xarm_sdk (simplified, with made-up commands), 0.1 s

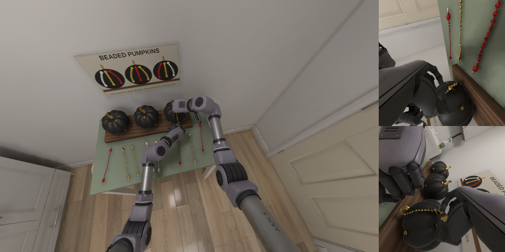R 680 63 990, 51 12 -85, -1 99 13, 10, tips 15 28 108, 22 62 107, 5 44 74, -11 40 66, -27 38 59. L 601 85 930, 89 20 -40, -18 98 7, 11, tips 15 -28 109, 22 -64 110, 5 -44 74, -11 -41 66, -27 -37 59. Base. Head 0 60. Camera 227 0 1592, 50 0 -87, 0 -100 0
right.set_servo_cartesian([680.3, 62.9, 990.1, 171.3, 30.5, 176.1])
right.set_gripper_position(88)
right.move_thumb(15.0, 28.1, 108.0)
right.move_index(22.3, 62.4, 107.3)
right.move_middle(5.0, 43.7, 74.0)
right.move_ring(-11.3, 39.9, 66.4)
right.move_little(-27.1, 37.7, 59.3)
left.set_servo_cartesian([600.6, 84.7, 929.9, 170.2, 65.8, -178.3])
left.set_gripper_position(94)
left.move_thumb(15.4, -28.4, 108.5)
left.move_index(22.5, -64.5, 110.0)
left.move_middle(5.0, -43.6, 74.3)
left.move_ring(-11.3, -40.5, 66.3)
left.move_little(-27.0, -37.5, 59.4)
base.move(0.0, 0.0, 0.0)
head.move(0.1, 59.9)

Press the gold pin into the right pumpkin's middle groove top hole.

right.set_servo_cartesian([683.4, 63.8, 982.6, 171.6, 30.6, 176.1])
right.set_gripper_position(101)
right.move_thumb(14.9, 28.1, 108.0)
right.move_index(22.4, 65.3, 109.5)
right.move_middle(5.0, 43.7, 73.3)
right.move_ring(-11.5, 40.2, 65.9)
right.move_little(-26.7, 37.8, 59.4)
left.set_servo_cartesian([600.8, 84.7, 930.0, 170.2, 65.8, -178.3])
left.set_gripper_position(95)
left.move_thumb(15.4, -28.5, 108.5)
left.move_index(22.7, -64.3, 109.9)
left.move_middle(5.0, -43.5, 74.1)
left.move_ring(-11.5, -40.5, 66.4)
left.move_little(-26.7, -37.9, 59.0)
